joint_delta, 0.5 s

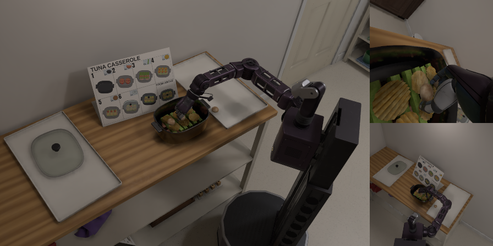R joints 97 32 -94 86 99 -50 -33, 581 -24 75, 29 -5 -96, 19 98 0, 29, tips 13 10 104, 13 68 106, 5 37 61, -9 34 54, -18 33 48. Torso joints 567. Base. Camera 209 1154 1398, 19 -64 -74, -93 -35 6

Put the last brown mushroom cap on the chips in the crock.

R521500514497515473500502t500498500i499503500m500500501r500500502l500499501 B500500500
